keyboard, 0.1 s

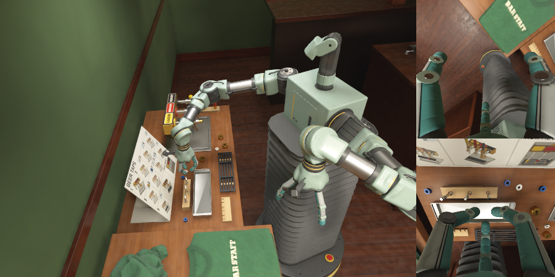R -191 1059 1020, -2 100 1, 49 0 87, 25, tips 0 -21 147, 18 10 147, -18 10 147. L 239 754 570, 0 100 0, -98 0 21, 142, tips 0 82 147, 71 -41 147, -71 -41 147. Base. Camera 1204, -5 65 76, 100 8 0

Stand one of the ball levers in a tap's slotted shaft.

R> a3 f6 s10
